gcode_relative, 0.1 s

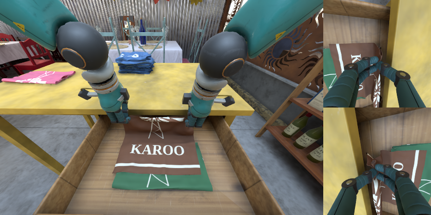R 466 -102 784, 31 0 -95, -95 4 -31, 0, tips 0 -8 146, 12 4 146, -12 4 147. L 473 129 796, 30 -1 -95, 95 -4 30, 0, tips 0 5 146, 12 -5 146, -12 -6 147. Base. Head 0 38. Camera 194 0 1053, 79 0 -62, 0 -100 0

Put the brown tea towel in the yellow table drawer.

T1 G91 G1 X-1.0 Y0.0 Z0.0 A0.0 B0.3 C0.0 S0.0
T2 G91 G1 X-1.1 Y0.0 Z0.0 A0.0 B0.3 C0.0 S0.3
